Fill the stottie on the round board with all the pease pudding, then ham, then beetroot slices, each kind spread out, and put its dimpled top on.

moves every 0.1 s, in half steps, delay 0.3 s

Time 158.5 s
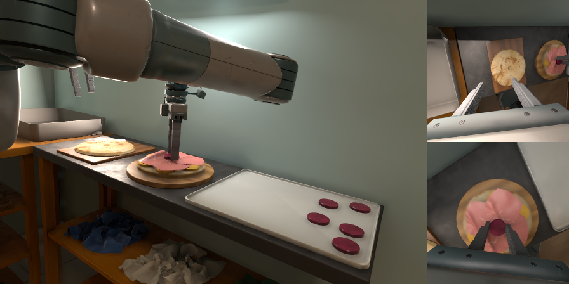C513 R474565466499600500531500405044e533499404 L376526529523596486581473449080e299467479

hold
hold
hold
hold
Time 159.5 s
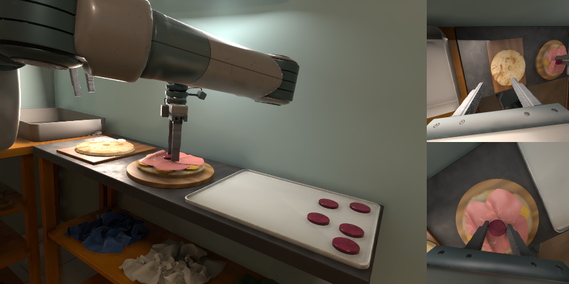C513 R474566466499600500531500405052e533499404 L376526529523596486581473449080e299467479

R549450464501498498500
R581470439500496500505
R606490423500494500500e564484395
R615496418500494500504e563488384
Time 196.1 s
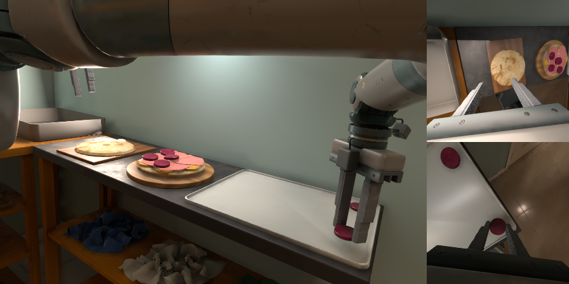C513 R573570372500600500522500402044e545484294 L376525529523596486581473449080e299467480

R481494522
R460490545501498498500
R436484573501496498500
R422482591500494500500
R413480602500494500500
R409480605502494501500
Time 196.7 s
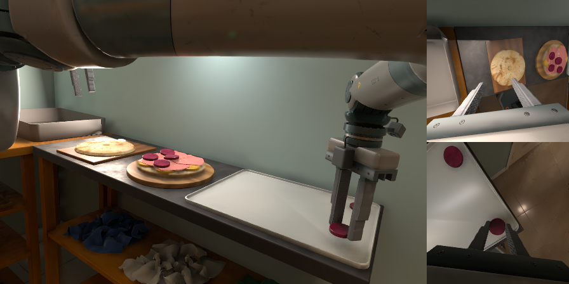C513 R570570375500600500522500403044e546484296 L376525529523596486581473449080e299467480

R410480603502494501500
R410480603502494501500
R410480603500494500500e525518614
R409480605500494500500e519514621
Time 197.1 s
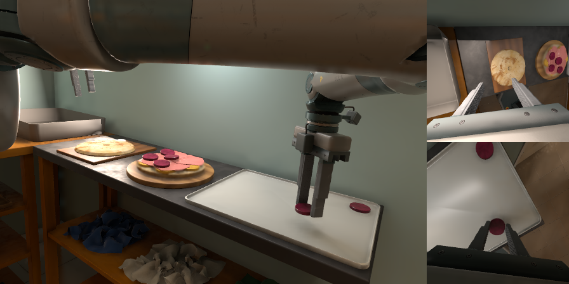C513 R557567392500600500526500403044e550487308 L376526529523596486581473449080e299467480

R409480605500494500500e513512629
R409480605500494500500e507514632
R409480605500494500500e501514631
R409480605502494501500e494512632
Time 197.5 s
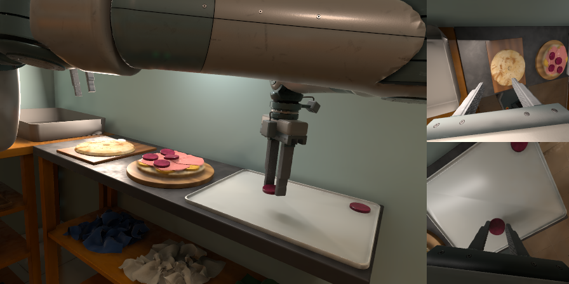C513 R543564407500600500529500404044e554491326 L376525529523596486581473449080e299467480

R410482603502494501500e485508635
R410484603502494501500e477504638
R410486603500494500500
R409488605500494500500
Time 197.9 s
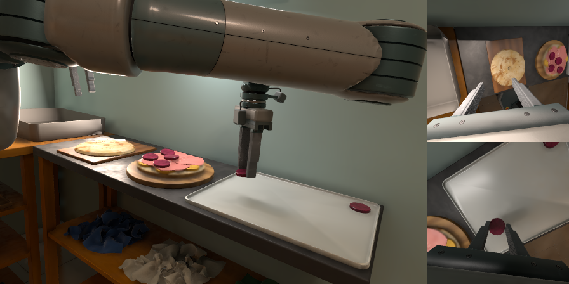C513 R528561426500600500532500405044e555493348 L376525529523596486581473449080e299466480

R409492605500494500500
R409494605502494501500
R412496604502494501500
R413500602502494501500
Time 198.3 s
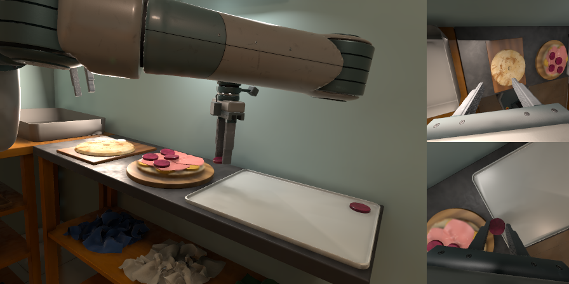C513 R511559446500600499536499407044e551493371 L376526529523596486581473449080e299467480

R418510596503494499500
R429524581
R452536552
R477542524502498501500
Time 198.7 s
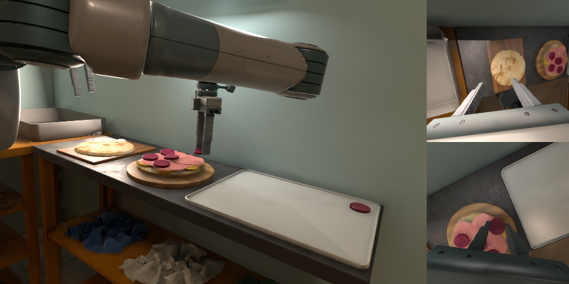C513 R497558462500600499539499408044e541495393 L376526529523596486581473449080e299467480

R494530504
R502516496502500501509
hold
R501500498
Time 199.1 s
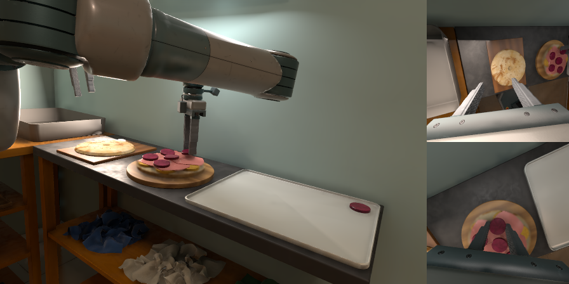C513 R486564476500600499541499409044e533498405 L376526529523596486581473449080e299467480

hold
hold
hold
hold
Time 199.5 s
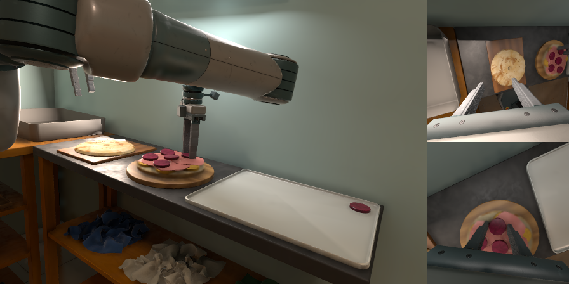C513 R486566476500600500541500409053e533499405 L376525529523596486581473449080e299467479

hold
R502498496
hold
hold
R501498498
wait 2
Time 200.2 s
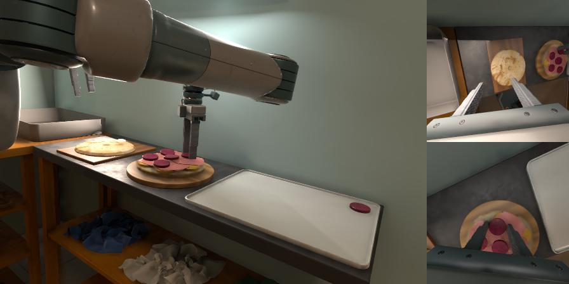C513 R486566476500600500541500409053e533499404 L376526529523596486581473449080e299467480

R502472496
R511450492
R544446477500502500500
R578464458500504500500
R607484445500506500500e550488424
R617494441500508500504e550492415
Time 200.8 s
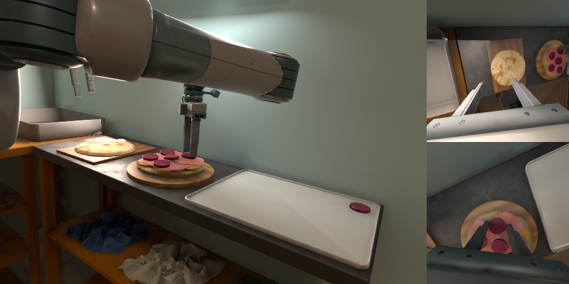C513 R487563476500600500541500409053e534497404 L376526529523596486581473449080e299467480

R620500440500508500500e547494412
R618502440500508500500e543498412
R618506440500506500500e537498414
R618508440498506499504
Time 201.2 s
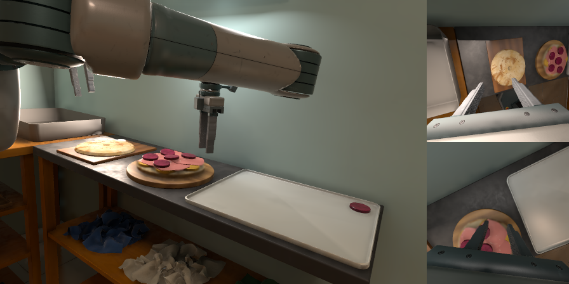C513 R502558468500600500538500408055e542494392 L376525529523596486581473449080e299467480

R618510440498506499500
R618514440498508499500
R617512441500508500500
R617514441500508500500
